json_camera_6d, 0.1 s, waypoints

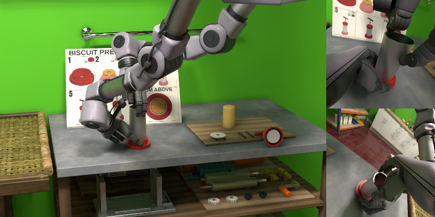R -81 3 1746, 1 97 26, 28 25 -93, 59, tips 15 10 124, 24 83 125, 5 83 125, -11 40 62, -27 38 58. L -87 101 1774, 71 60 37, 30 22 -93, 61, tips 15 -8 124, 24 -81 125, 5 -87 125, -12 -43 55, -28 -40 51. Base. Camera 1349, -1 -96 -27
{"right": {"position": [-0.081, 0.003, 1.746], "rotation": [0.960, -0.081, 0.268, 0.280, 0.246, -0.928], "gripper": 0.059, "thumb": [0.015, 0.010, 0.124], "index": [0.024, 0.083, 0.125], "middle": [0.005, 0.083, 0.125], "ring": [-0.011, 0.040, 0.062], "little": [-0.027, 0.038, 0.058]}, "left": {"position": [-0.087, 0.101, 1.774], "rotation": [0.635, -0.773, 0.022, 0.301, 0.221, -0.927], "gripper": 0.061, "thumb": [0.015, -0.008, 0.124], "index": [0.024, -0.081, 0.125], "middle": [0.005, -0.087, 0.125], "ring": [-0.012, -0.043, 0.055], "little": [-0.028, -0.040, 0.051]}, "base": [0.000, 0.000, 0.000]}

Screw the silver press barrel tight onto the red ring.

{"right": {"position": [-0.080, 0.003, 1.745], "rotation": [0.964, -0.079, 0.254, 0.266, 0.256, -0.929], "gripper": 0.059, "thumb": [0.015, 0.009, 0.124], "index": [0.023, 0.084, 0.125], "middle": [0.005, 0.084, 0.125], "ring": [-0.012, 0.040, 0.065], "little": [-0.027, 0.038, 0.059]}, "left": {"position": [-0.087, 0.103, 1.774], "rotation": [0.636, -0.771, 0.025, 0.303, 0.220, -0.927], "gripper": 0.047, "thumb": [0.018, -0.053, 0.113], "index": [0.022, -0.058, 0.121], "middle": [0.005, -0.064, 0.120], "ring": [-0.012, -0.042, 0.056], "little": [-0.028, -0.040, 0.051]}, "base": [0.000, 0.000, 0.000]}
